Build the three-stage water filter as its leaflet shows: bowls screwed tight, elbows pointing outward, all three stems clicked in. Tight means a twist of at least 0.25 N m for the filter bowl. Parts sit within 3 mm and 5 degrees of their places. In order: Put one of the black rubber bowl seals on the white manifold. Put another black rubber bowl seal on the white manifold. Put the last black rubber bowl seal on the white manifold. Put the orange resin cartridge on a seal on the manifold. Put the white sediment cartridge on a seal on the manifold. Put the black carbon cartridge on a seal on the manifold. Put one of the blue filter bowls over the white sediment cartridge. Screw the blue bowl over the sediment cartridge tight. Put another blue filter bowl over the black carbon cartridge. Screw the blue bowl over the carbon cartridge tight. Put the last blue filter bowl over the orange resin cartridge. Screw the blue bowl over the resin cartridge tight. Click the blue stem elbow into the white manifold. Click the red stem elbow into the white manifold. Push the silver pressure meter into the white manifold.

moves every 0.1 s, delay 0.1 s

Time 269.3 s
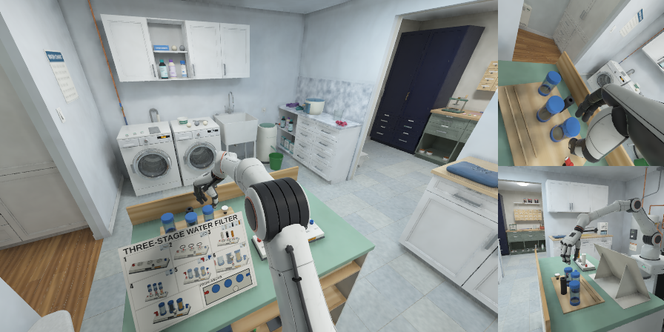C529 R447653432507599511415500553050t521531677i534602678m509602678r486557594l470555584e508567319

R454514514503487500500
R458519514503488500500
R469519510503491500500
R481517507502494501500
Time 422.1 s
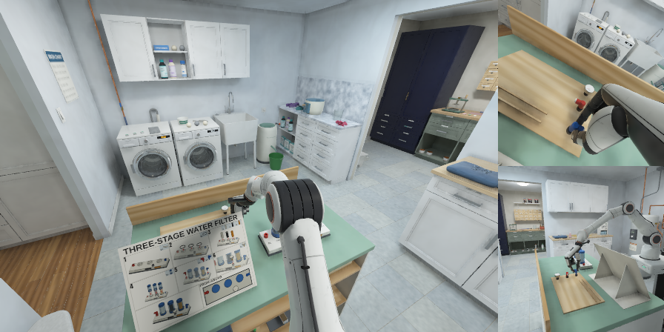C529 R484683428491598481457514589001t522549676i523581678m509562593r486558582l470558575e523566323

R509482502m500501497r499502498l500501498
R520479504
R531477507t502518495m500502498r500502499
R541475509
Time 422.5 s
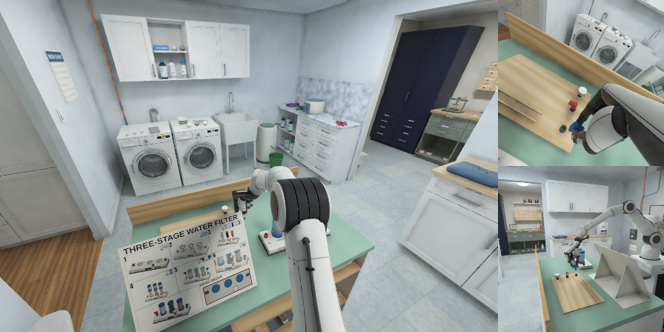C529 R493674430491598481457513589002t522549676i523581678m509563590r486560580l469559573e526564321

R545475510
R547476511
R548476511
R548478510500500499500
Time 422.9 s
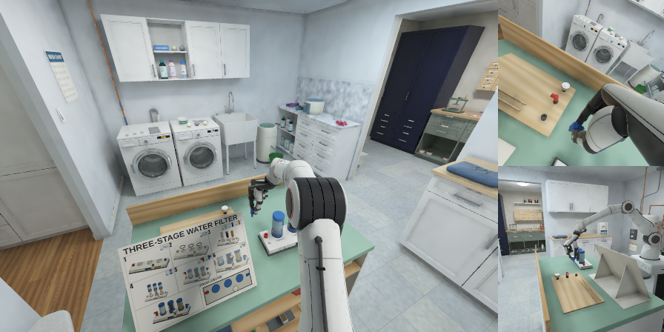C529 R510665434491598481457513589002t522549677i523581678m509564589r486560580l469559573e532564321

R548478510
R548478510500501499500
R549479510
R549480509501501499500
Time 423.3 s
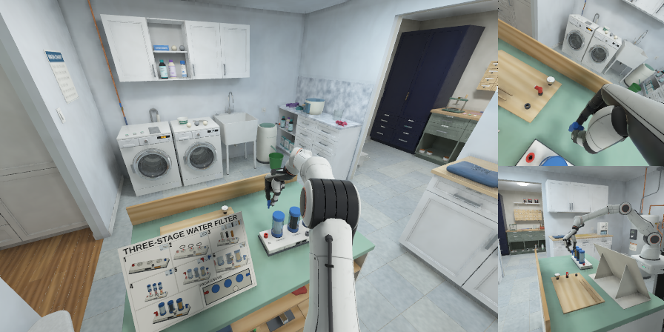C529 R531656439491598481458513590002t522549677i523581678m509564589r486560580l469559573e540566323

R549481508501501499500
R549481507501501499500
R549484506500501498500
R550485505500501498500
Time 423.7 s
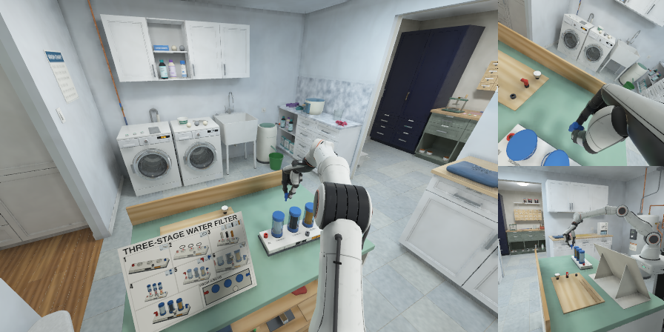C529 R556647443493598483460513591002t522549677i523581678m509564589r486560580l469559573e550573327

R550486503501502499500
R552489500501502499500
R552493498501501498500
R551502495501501498500
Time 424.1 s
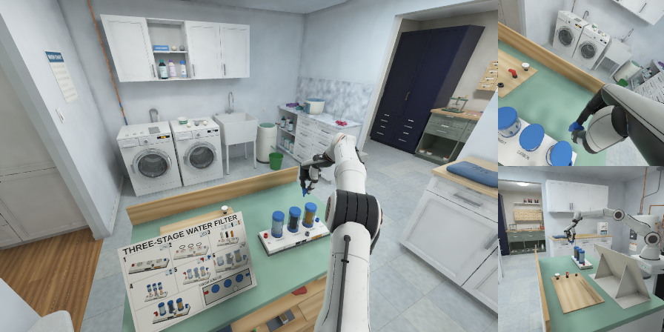C529 R576643444494598484462513592002t522549677i523581678m509564589r486560580l469559573e557579329

R546512491
R535528489501501499500
R521542489501502499500
R508548490
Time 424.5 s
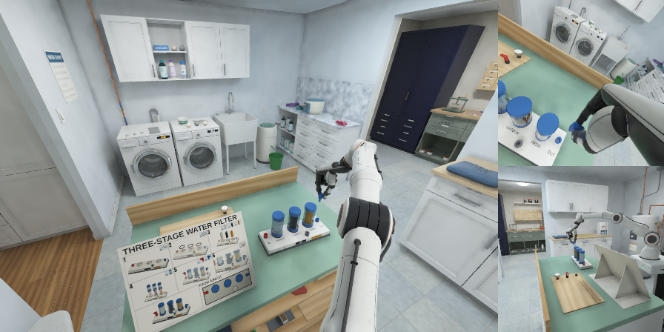C529 R594654440495599485464512593002t522549677i523581678m509564589r486560580l469559573e567585329

R499547492500501498500
R495538494
R495529496
R497514498
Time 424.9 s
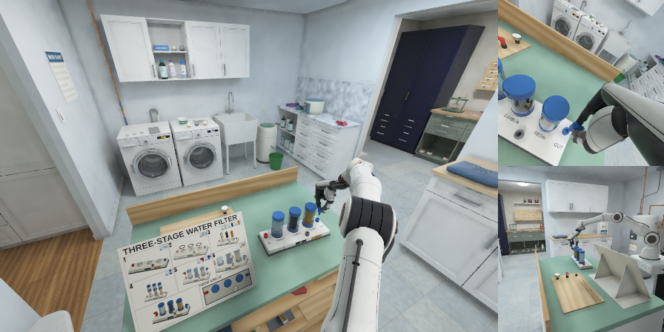C529 R594671438496599485465513593002t522549677i523581678m509564589r486560580l469559573e566584329

hold
hold
R499498498501500500500
R499499499
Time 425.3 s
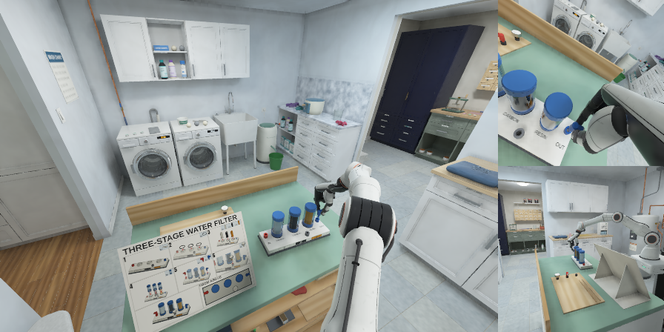C529 R593673438496599485465512593002t522549677i523581678m509564589r486560580l469559573e566584329

hold
hold
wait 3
R498498498
hold
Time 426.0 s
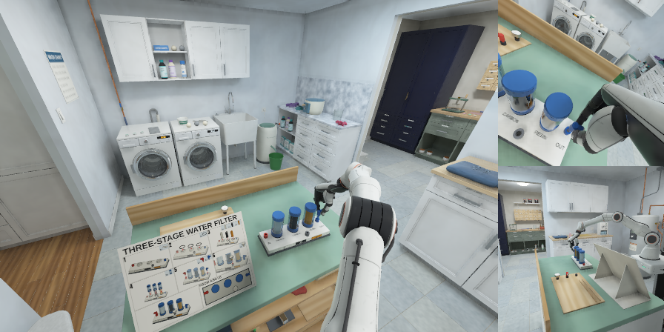C529 R593673438496599486465512593002t522549677i523581678m509564589r486560580l469559573e566583328

hold
hold
Rt503518494
hold
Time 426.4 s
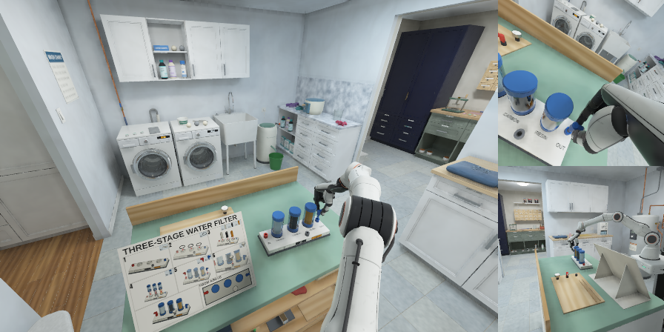C529 R593673438496599486465512593002t522549677i523581678m509564589r486560580l469559573e566583328

hold
hold
hold
R500499499501502500500
R500499498502505500500
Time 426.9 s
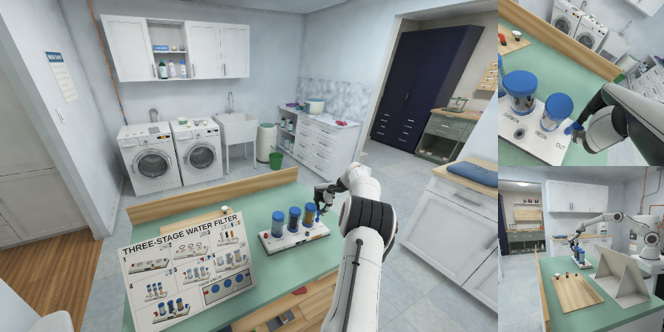C529 R593673438496599486465512593002t523549676i523581678m509564589r486560580l469559573e566582328

R500499497503506501500
R501499497503506501500
R501501498502504501500
R499503499501502500500
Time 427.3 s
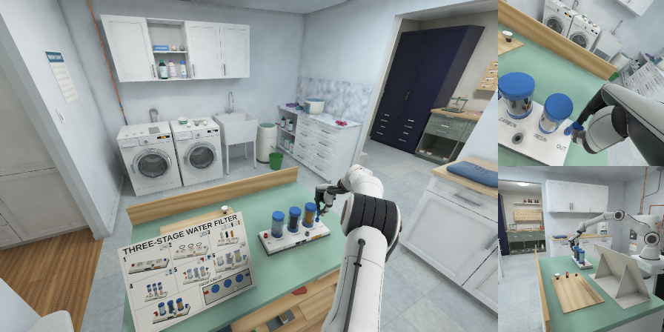C529 R593673438494599490472508596002t523549676i523581678m509564589r486560580l469559573e565579326

R499505499
R499503499
R499502499
R499502499
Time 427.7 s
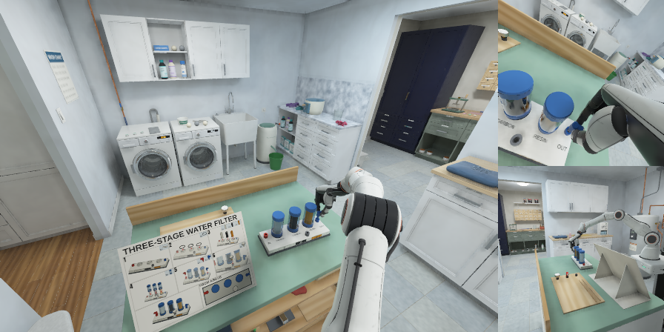C529 R593675438494599490474508596002t523549676i523581678m509564589r486560580l469559573e565579326

R499503499
R500504499
R500504499
R499505498
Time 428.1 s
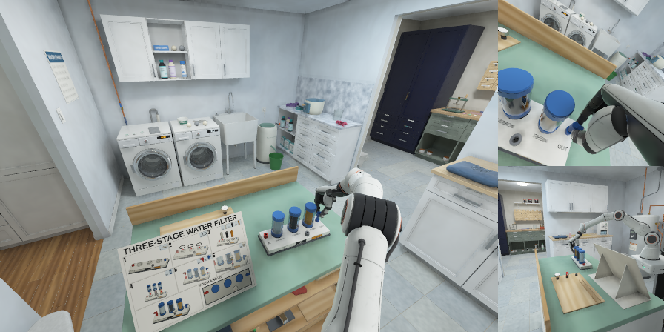C529 R594676438494599490474508596002t523549676i523581678m509564589r486560580l469559573e566579326

R499504499
R499502499
R499501499
R499501499
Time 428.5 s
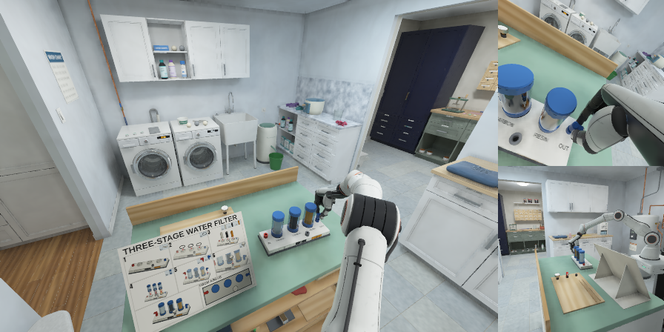C529 R593679438494599490474508596002t523549676i523581678m509564589r486560580l469559573e566580326

R500501499
R500501499
hold
R499501499
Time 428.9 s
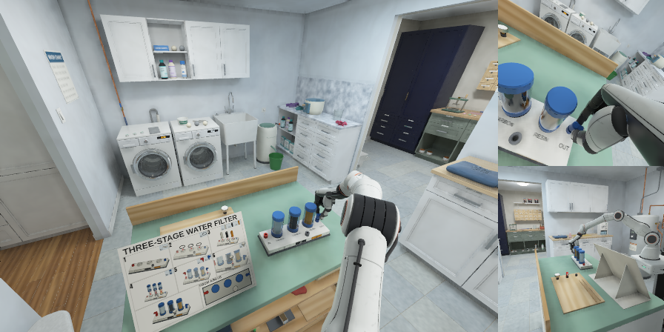C529 R594679438494599490474508596002t523549676i523581678m509564589r486560580l469559573e566580327

hold
hold
R499498499
R499496499
R499496499
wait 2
R500498499t501509497i501491497
R500499499t500499500i500499500
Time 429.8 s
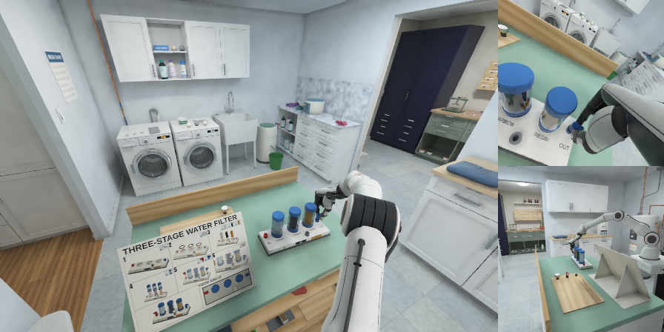C529 R593679438494599490474508596004t523548676i523581678m509564589r486560580l469559573e566580326

Ri500501500
Rt500499500i500502500
Rt500499500i500502500
Rt500498500i500503500
Rt500492500i499510500m500498506r500499502l501498503
Rt499491500i498511500m500499506r500497509l500498504
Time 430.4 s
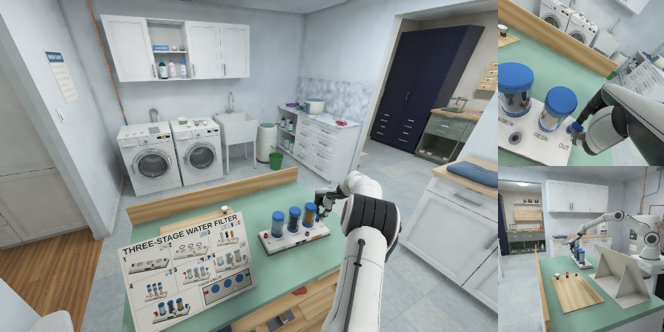C529 R594679438494599491474508596008t522545677i523585678m509564589r486560580l469559573e566580326

Rt499495500m500498511l501497508
Rm499500506r500499505l500499505
R499497499m499501506r500500503
R498486502t500494500i500505499m500500503r500500503l500500502
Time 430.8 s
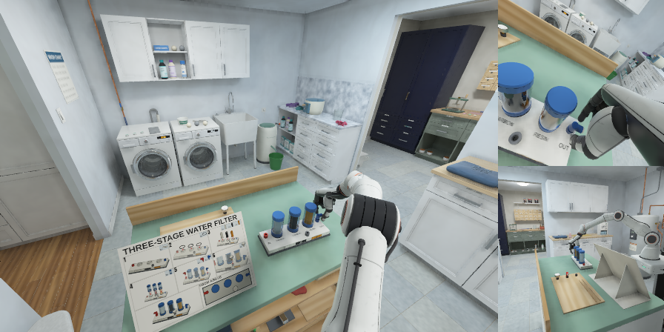C529 R594679438494599490474508596019t522538677i521596679m509562600r486558589l469556580e566580326

R495474508t500489500i500510499m500500503l501500502
R489471521t500488500i500511500m500500503r500500503l501500502
R481478533501499499500m500500503r500500503l501500502
R471490538501499497500
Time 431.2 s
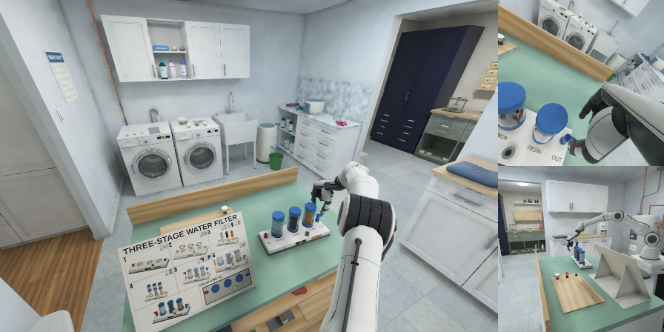C529 R589669447494599491474507596036t521527677i522607678m509562604r486557593l470556583e564584330

R463498537502498495500l500499502
R455502527504498492500m500500501
R448503516505497490500
R444502504506497489500
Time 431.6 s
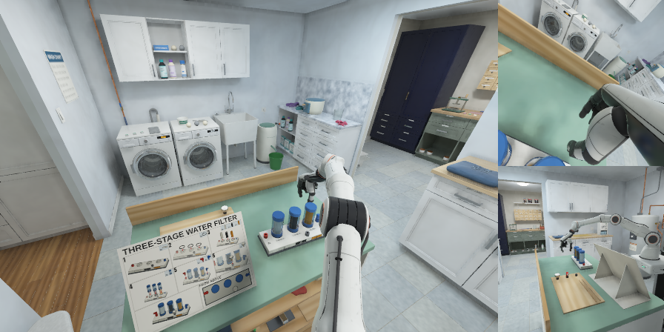C530 R572669459504600494471507596038t522526677i522607678m509562605r486557594l469555585e554586335

R442503496506496488500
R442503490506496487500
R442503487506495486500
R443503487505496488500
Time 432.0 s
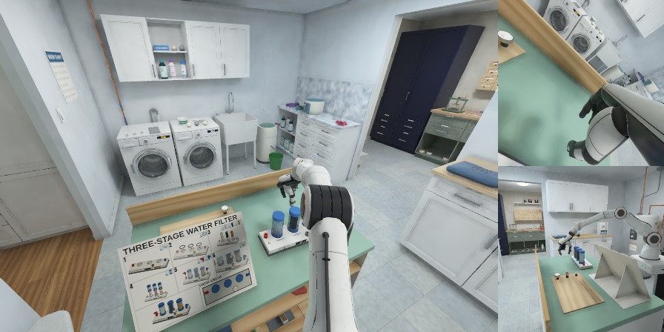C529 R549671457523597503467505594038t522525677i522607678m509562606r486557594l469555585e539572329

R443503488504496490500
R444504488503497491500
R445504487503498493500
R445504487502498494500
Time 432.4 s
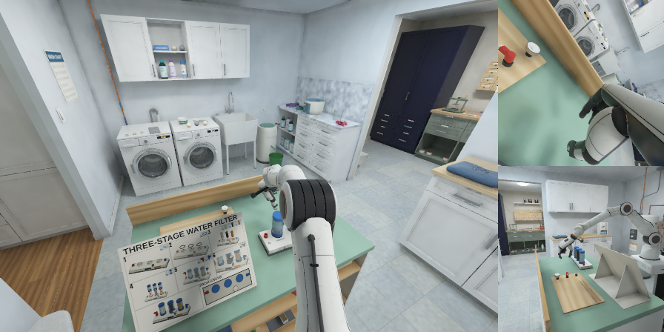C529 R525673453536593510463504593038t522525677i522607678m509562606r486557594l469555585e527567324

R446503488502498495500
R446504488502498495500
R447504487501499496500
R447505487501499496500
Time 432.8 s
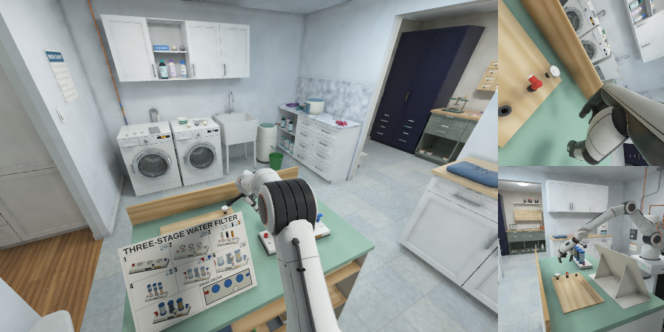C529 R502674449542590514461504592038t522525677i522607678m509562606r486557594l469555585e516567322

R448505487502498495500
R449505487502498495500
R452505488502499496500
R462506491501499497500
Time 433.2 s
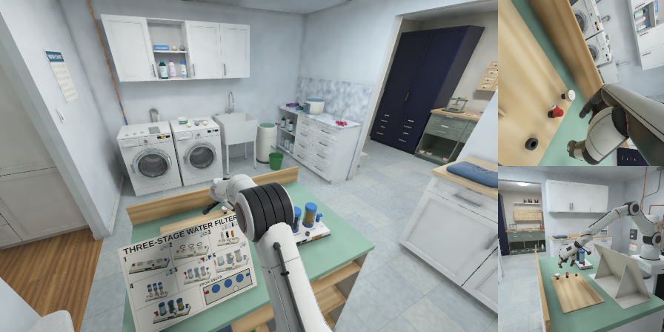C529 R482676445547586517460504591038t522525677i522607678m509562606r486557594l469555585e507568321

R472506493
R487503496
R497500498
R501499499
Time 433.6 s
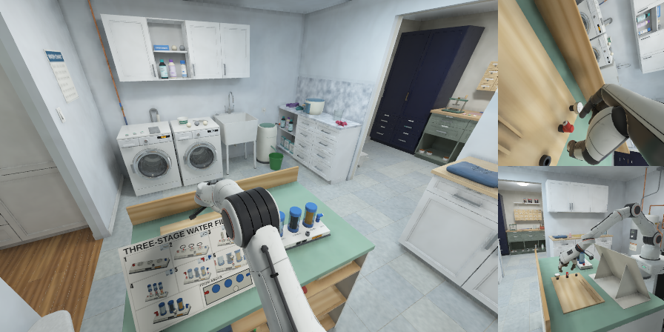C529 R472678442549585518459505591038t522525677i522607678m509562606r486557594l469555585e501572321

hold
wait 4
R503499500
hold
hold
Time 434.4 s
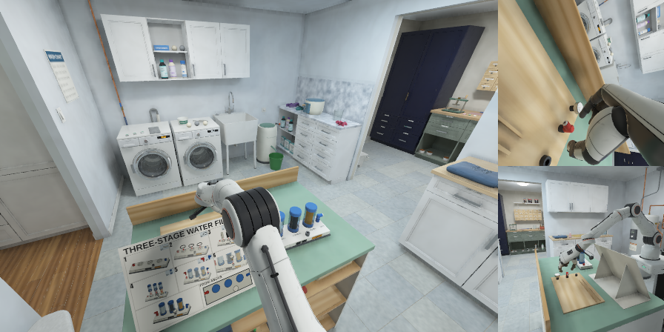C529 R472678442549585518459505591038t522525677i522607678m509562606r486557594l469555585e501572321

hold
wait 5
R499504498501500499500t500506500i500493500
R497509497501499498500t500512500i500488500
R497511497t500513500i500487500
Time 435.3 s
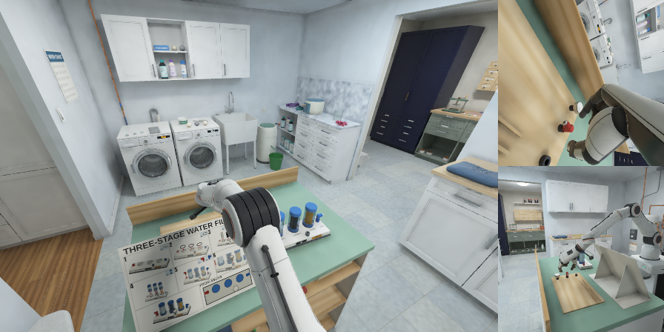C529 R472679442549585518459504591036t522527677i522606678m509562606r486557594l469555585e500572321

R500509499t500511500i500493500
R502508500t500503500i500494500
R502507500t500503500
Rt500502499i500495499m500500499r500500499
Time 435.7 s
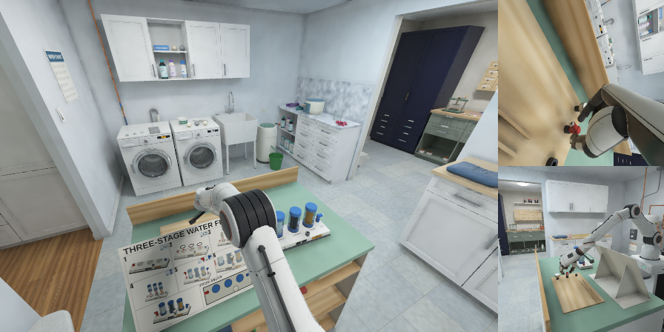C529 R471684442550584519458505591016t522540677i522594679m509562606r486557594l469555585e499574323

R501501499t501508498i501491497m500500497r500500497l501501497
Rt500501500i499500500m499500500r500499500l501500500
Rt499500501i499500501m500500501r500500501
Rt499501501i500500501m500500502
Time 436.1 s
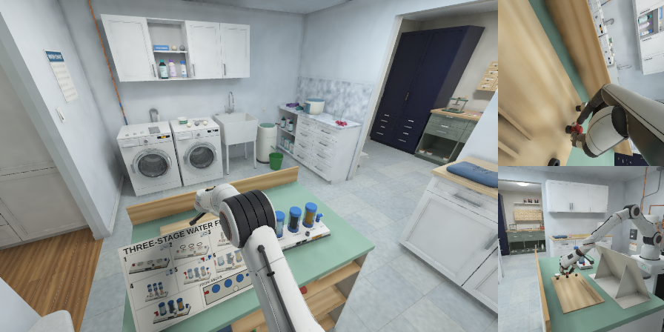C529 R471685442550584519458505591008t522545676i522586677m509562604r486557592l470556583e499575323

Rt499504500i500495500
Rt500505500i501494500
Rt500505500i500495500
Rt500504500i501495500
